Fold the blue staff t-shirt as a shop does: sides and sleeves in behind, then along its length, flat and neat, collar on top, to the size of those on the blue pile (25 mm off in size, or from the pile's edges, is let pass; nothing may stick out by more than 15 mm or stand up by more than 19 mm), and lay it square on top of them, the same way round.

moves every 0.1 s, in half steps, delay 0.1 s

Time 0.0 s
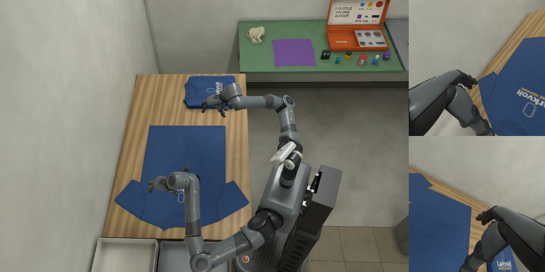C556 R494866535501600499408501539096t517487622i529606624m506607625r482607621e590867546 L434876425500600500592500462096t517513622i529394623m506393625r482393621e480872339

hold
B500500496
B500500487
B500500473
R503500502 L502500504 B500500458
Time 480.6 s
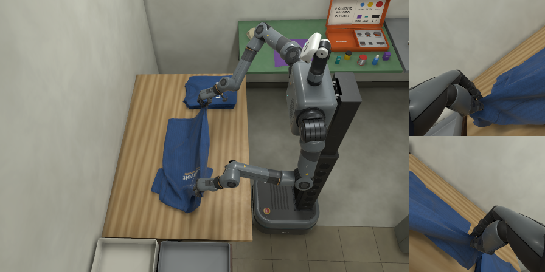C556 R478905581480598500402480501000t516536624i524551625m506551625r487548621e566813633 L475903437469595500595531500000t516462625i524446625m506448627r487452621e601877439

hold
L500500500
hold
hold
hold
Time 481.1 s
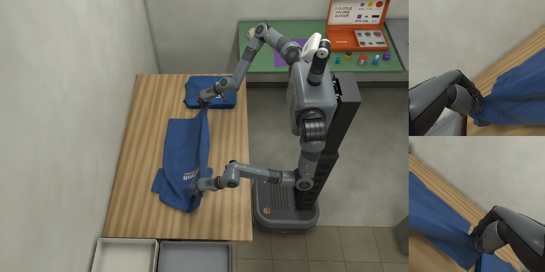C556 R478905581479598500402479501000t516536624i524551625m506551625r487548621e566813633 L476904437469595500595531500000t516462625i524446625m506448627r487452621e601877439

hold
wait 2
R493492503501500503500 L492490498
R484482507 L484482495
R478476506500500504500 L477476496501500503500
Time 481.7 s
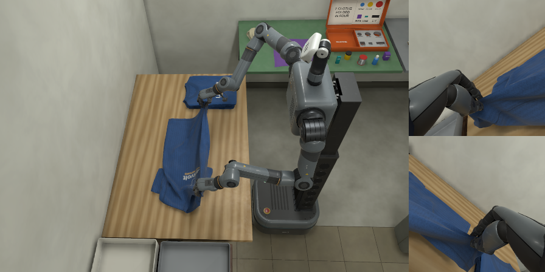C556 R477904581478598500402478501000t516536624i524551625m506551625r487548621e566813633 L474902437469595500595531500000t516462625i524446625m506448627r487452621e600877439

R474472501500500504500 L475474499
R471468501500500507500 L472468500501500503500
R468466502500500507500 L471464499
R468464502500500507500e489484496 L468462499498500503500
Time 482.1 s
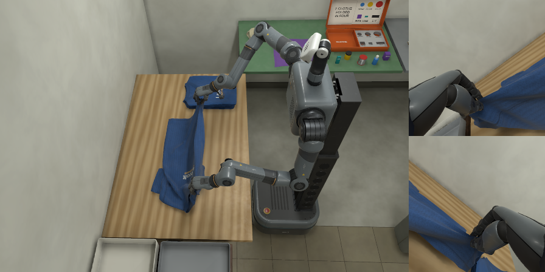C556 R471897582475597500403475501000t516536624i524551625m506551625r487548621e566812633 L468896436467594501594533500000t516462625i524446625m506448627r487452621e595877437

R467462501500500507500 L465462500
R467462501500500507500 L465464500501500503500
R467462501500500507500 L467462501501500503500
R468464499500500507500 L468462499500500504500
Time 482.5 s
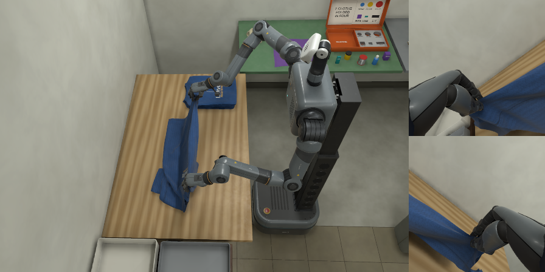C556 R463889582470595500405470501000t516536624i524551625m506551625r487548621e564809632 L461888436465594500594535500000t516462625i524446625m506448627r487452621e587876436

R469464500500500507500 L469464500
R472468500500500507500 L471468501501500503500
R474472501499500506500 L474470501501500503500
R476474502500500504500 L477474500
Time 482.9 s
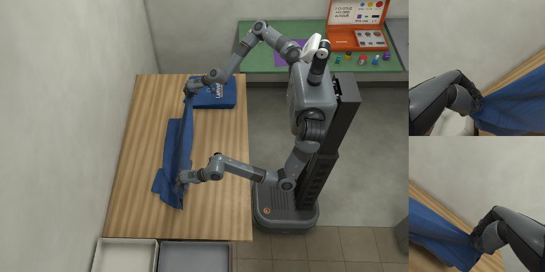C556 R457882582465594500406465501000t516536624i524551625m506551625r487548621e562808631 L454881436463593501593537500000t516462625i524446625m506448627r487452621e579874435

R481476500500500504500 L481478500499500502500
R491486499501500503500
L498496499
hold
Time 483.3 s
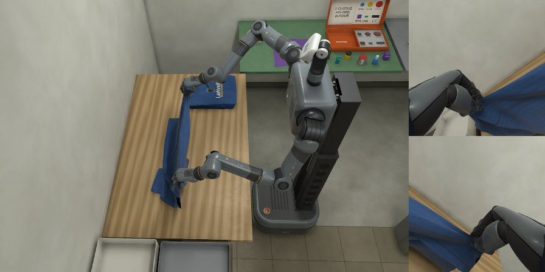C556 R453879582463593500407463501000t516536624i524551625m506551625r487548621e561807630 L451877436463593500593537500000t516462625i524446625m506448627r487452621e575872435

hold
L502498501
hold
hold
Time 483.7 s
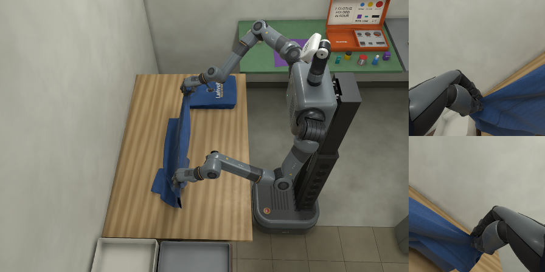C556 R453879582463593500407463501000t516536624i524551625m506551625r487548621e561807630 L451877436462593500593538500000t516462625i524446625m506448627r487452621e575872435

hold
hold
hold
hold
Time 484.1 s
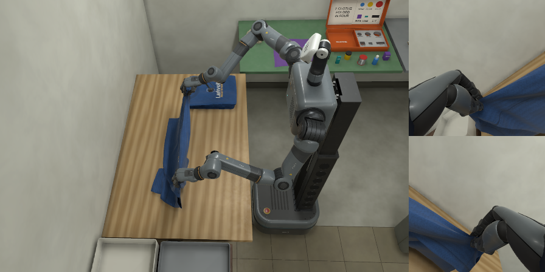C556 R453879582463593500407463501000t516536624i524551625m506551625r487548621e561807630 L451877437462593500593538500000t516462625i524446625m506448627r487452621e575872435

hold
hold
hold
hold
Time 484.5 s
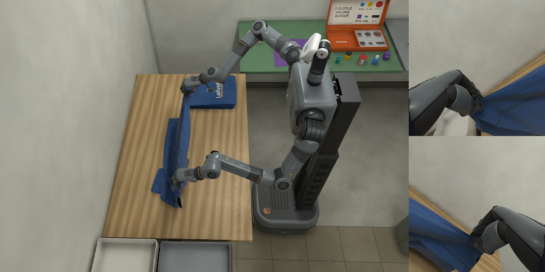C556 R453879582463593500407463501000t516536624i524551625m506551625r487548621e561807630 L451877437462593500593538500000t516462625i524446625m506448627r487452621e575872435

hold
hold
hold
hold
R510500503 L510500494
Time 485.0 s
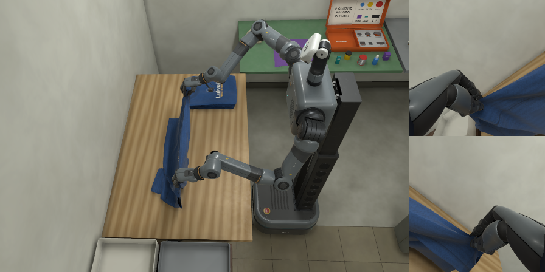C556 R453879582463593500407463501000t516536624i524551625m506551625r487548621e561807630 L451877437462593500593538500000t516462625i524446625m506448627r487452621e575872435

R519500507 L520500491
R525504508 L525504489
R524506507 L525506489
R516504505 L514506492
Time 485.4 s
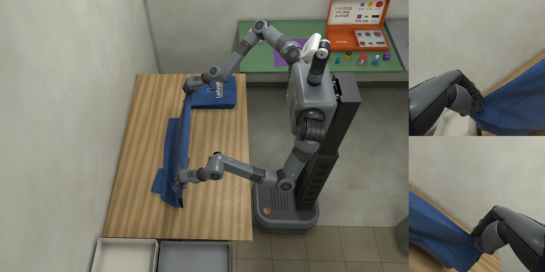C556 R457879583463593501407463500000t516536624i524551625m506551625r487548621e563807632 L455878435462593500593538500000t516462625i524446625m506448627r487452621e578873434

hold
hold
hold
hold
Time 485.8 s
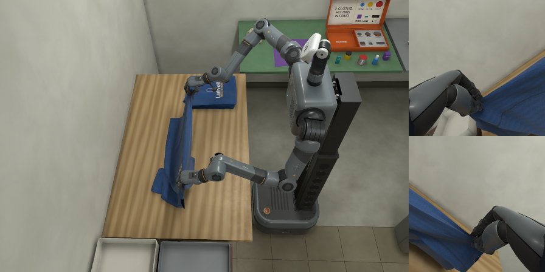C556 R458880584463593500407463501000t516536624i524551625m506551625r487548621e565807633 L456879434462593500593538500000t516462625i524446625m506448627r487452621e580873434

hold
hold
hold
hold
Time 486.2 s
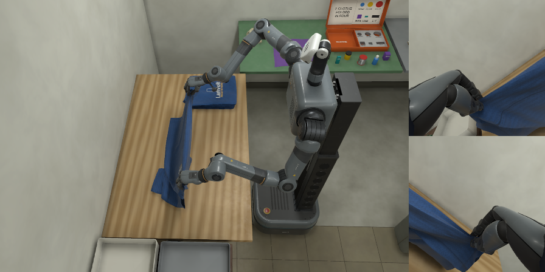C556 R458880584463593500407463501000t516536624i524551625m506551625r487548621e565807633 L456878434462593500593538500000t516462625i524446625m506448627r487452621e580873434

hold
hold
hold
hold
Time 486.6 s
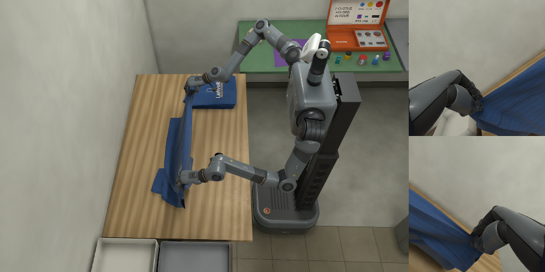C556 R458880584463593500407463501000t516536624i524551625m506551625r487548621e565807633 L456879434462593500593538500000t516462625i524446625m506448627r487452621e579873434

hold
hold
hold
hold
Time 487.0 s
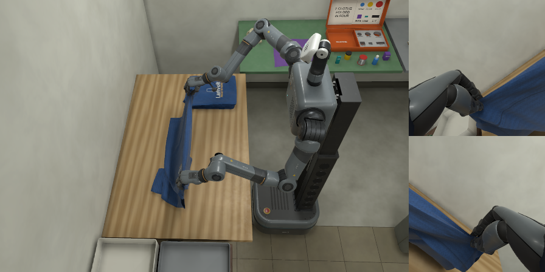C556 R458880584463593500407463501000t516536624i524551625m506551625r487548621e565807633 L456879434462593500593538500000t516462625i524446625m506448627r487452621e580873434

hold
hold
hold
hold
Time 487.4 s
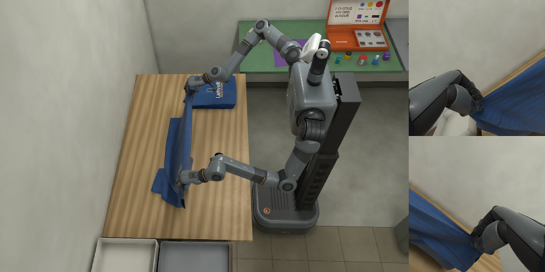C556 R458880584463593500407463501000t516536624i524551625m506551625r487548621e565807633 L456878434462593500593538500000t516462625i524446625m506448627r487452621e580873434

hold
hold
hold
hold
hold
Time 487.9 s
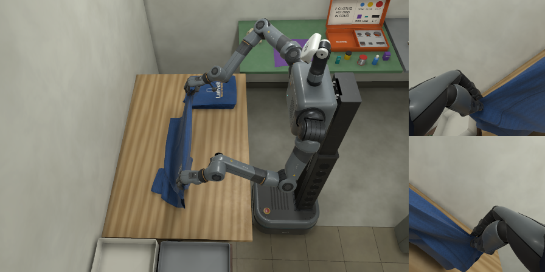C556 R458880584463593500407463501000t516536624i524551625m506551625r487548621e565807633 L456879434462593500593538500000t516462625i524446625m506448627r487452621e580873434

hold
R509502505 L512504496
R520506510 L521508492
R525508508e516494508 L525510489
R524508507e510494506 L522508490
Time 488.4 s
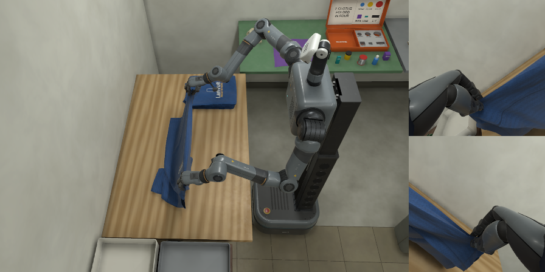C556 R460881584463593500407463500000t516536624i524551625m506551625r487548621e566807634 L458880433463593500593537500000t516462625i524446625m506448627r487452621e582874434

R514506504 L513506494
R505504503 L504504498
hold
hold
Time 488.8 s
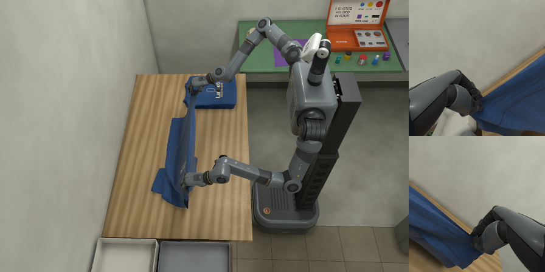C556 R463882585463593500407463501000t516536624i524551625m506551625r487548621e568806634 L461881432462593500593538500000t516462625i524446625m506448627r487452621e585874433

hold
hold
hold
hold
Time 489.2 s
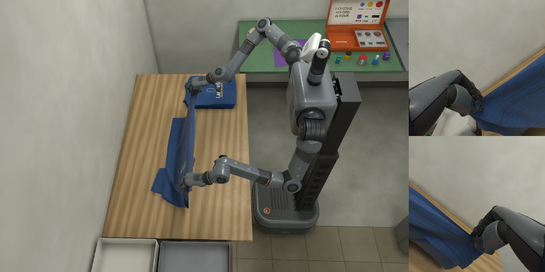C556 R463882585463593500407463500000t516536624i524551625m506551625r487548621e568806634 L461881432462593500593538500000t516462625i524446625m506448627r487452621e585874433

hold
hold
hold
hold
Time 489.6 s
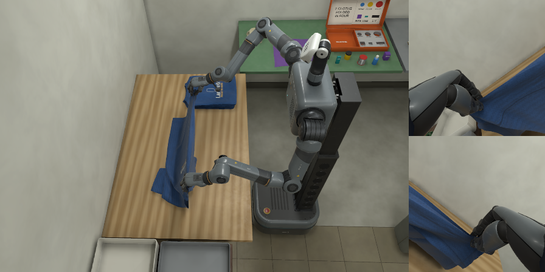C556 R463882585463593500407463500000t516536624i524551625m506551625r487548621e568806634 L461881432462593500593538500000t516462625i524446625m506448627r487452621e585874433

hold
hold
hold
hold
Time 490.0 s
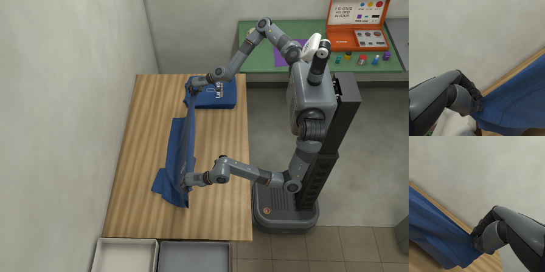C556 R463882585463593500407463500000t516536624i524551625m506551625r487548621e568806634 L461881432462593500593538500000t516462625i524446625m506448627r487452621e585874433

hold
hold
hold
hold
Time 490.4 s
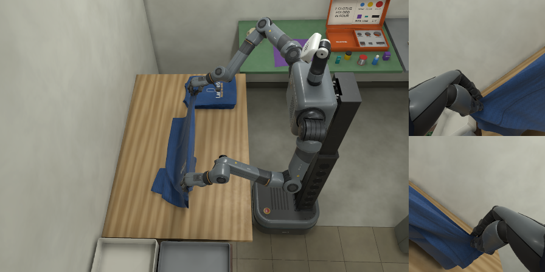C556 R463882585463593500407463500000t516536624i524551625m506551625r487548621e568806634 L461881432462593500593538500000t516462625i524446625m506448627r487452621e585874433

hold
hold
hold
R506506501 L507506497
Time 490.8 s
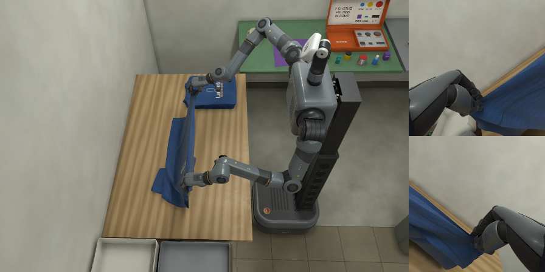C556 R463882585463593500407463500000t516536624i524551625m506551625r487548621e568806634 L461881432462593500593538500000t516462625i524446625m506448627r487452621e585874433

R512512503 L513512498
R517516503 L517516499
R518516501 L519516500
R520518502 L522520499
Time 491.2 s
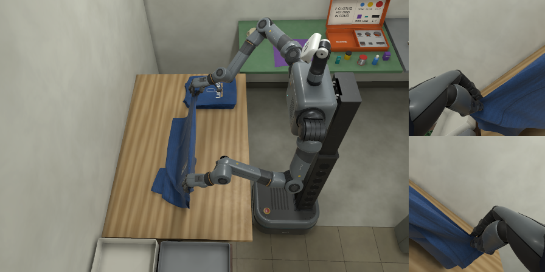C556 R465884585463593500407463500000t516536624i524551625m506551625r487548621e569807635 L463883432462593500593538500000t516462625i524446625m506448627r487452621e588875434

R520520502 L522520499
R522524502 L522522499
R522524502 L523524500
R524524503 L526526499
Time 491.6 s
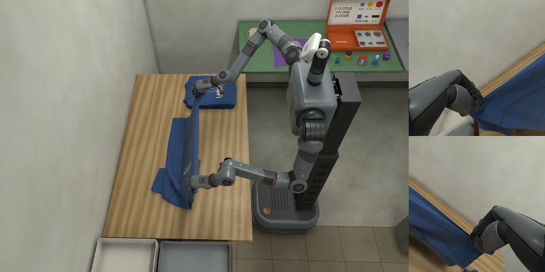C556 R470888585463593500407463500000t516536624i524551625m506551625r487548621e570809636 L467888432462593500593538500000t516462625i524446625m506448627r487452621e593876434

R524526503 L527526498499500497500
R525528501499500497500 L527526498
R528528500 L527528498
R528528500 L529528499
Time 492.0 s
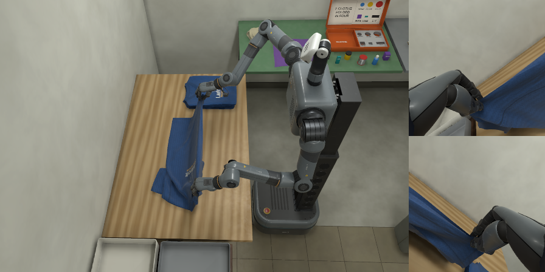C556 R475894585463593500407463501000t516536624i524551625m506551625r487548621e572811636 L473893432463593500593537500000t516462625i524446625m506448627r487452621e599876435

R529530501 L531530500
R529532501e506510501 L531532500
R529532501e504510500 L531532500
R528532500501500498500e504510500 L531532500
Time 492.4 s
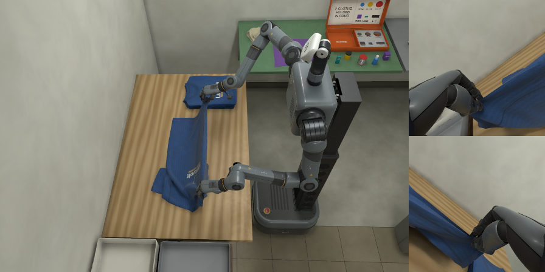C556 R481900585464593500407464501000t516536624i524551625m506551625r487548621e574814637 L479900432463593500593537500000t516462625i524446625m506448627r487452621e607877437

R529534501e506510501 L531532500501500498500
R529534501 L531534500
R531534502 L531534500
R529532501 L532534498
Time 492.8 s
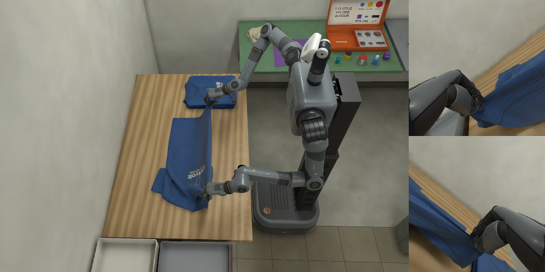C556 R487907585464593500407464500000t516536624i524551625m506551625r487548621e575816637 L486906432464593501593536500000t516462625i524446625m506448627r487452621e614876439

R529534501 L532532498498500499500
R529534501 L532534498
R529534501499500497500 L531534500
R529532501 L531534500501500498500
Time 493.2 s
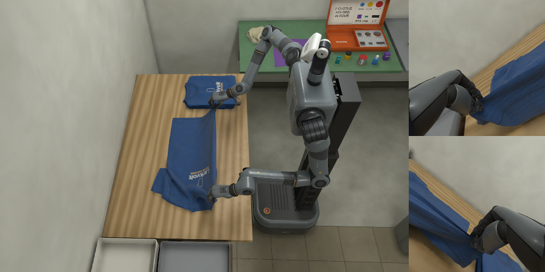C556 R494915585464593500407464500000t516536624i524551625m506551625r487548621e577820637 L493914432464593500593536500000t516462625i524446625m506448627r487452621e620876440

R529532501 L531532500
R529532499 L531532500
R526532499 L529534501
R528532500e500516496 L528532500
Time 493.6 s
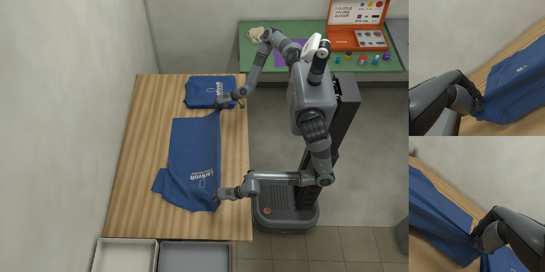C556 R500921585466594500406466500000t516536624i524551625m506551625r487548621e579824637 L499920432465594501594535500000t516462625i524446625m506448627r487452621e626874442

R528530500e499510497 L528532500
R526528499 L528530500
R526528499 L528530500
R526528499 L525528501
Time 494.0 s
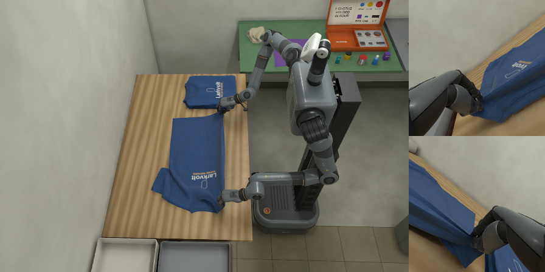C556 R506928585466594500406466501000t516536624i524551625m506551625r487548621e579827636 L505927433465594501594535500000t516462625i524446625m506448627r487452621e630873443

R523526497 L522526502
R520526498 L519526504
R515524498 L517526503
R515524495 L515524502
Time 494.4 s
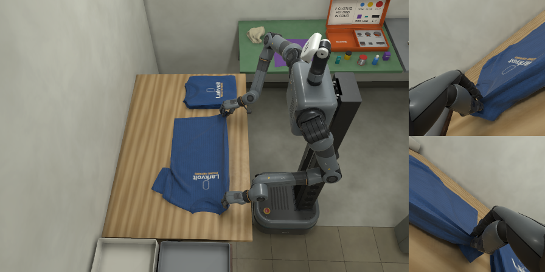C556 R511934584466594500406466501000t516536624i524551625m506551625r487548621e580831635 L510933433465594501594535500000t516462625i524446625m506448627r487452621e633872445

R512522496 L512522503
R511520497 L510522503
R509518496 L508518502
R505510499 L503512502
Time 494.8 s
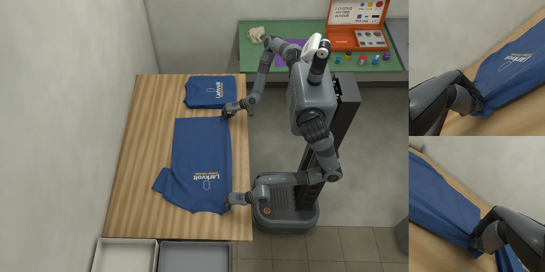C556 R514938583466594500406466500000t516536624i524551625m506551625r487548621e581834634 L513938434465594501594535500000t516462625i524446625m506448627r487452621e634872446

hold
R500500500 L500500500
hold
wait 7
R492486502 L491486499
